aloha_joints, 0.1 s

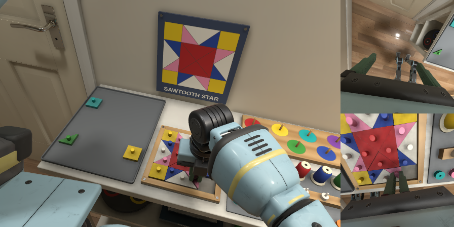R joints 99 93 -70 127 89 -86 35, 360 -437 34, 0 1 -100, -1 -100 -1, 10. L joints 145 50 -82 115 115 -106 70, 421 223 241, 0 0 -100, 0 -100 0, 110. Torso joints 325. Camera 29 -382 579, 71 6 -70, 14 -99 6
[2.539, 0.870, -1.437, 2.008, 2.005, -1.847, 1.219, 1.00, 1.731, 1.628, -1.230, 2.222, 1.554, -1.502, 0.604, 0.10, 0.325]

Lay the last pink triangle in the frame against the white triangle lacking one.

[2.539, 0.870, -1.437, 2.008, 2.005, -1.847, 1.219, 1.00, 1.724, 1.618, -1.235, 2.221, 1.544, -1.495, 0.613, 0.00, 0.325]
